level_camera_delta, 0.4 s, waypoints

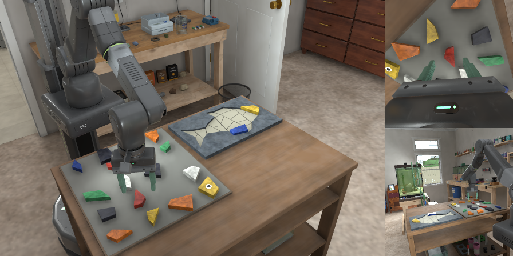R -171 656 681, 0 100 0, -100 0 -7, 70. Base. Camera 719, -2 56 83, 100 3 0

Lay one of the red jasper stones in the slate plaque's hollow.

R500513500500501500474 B500500500
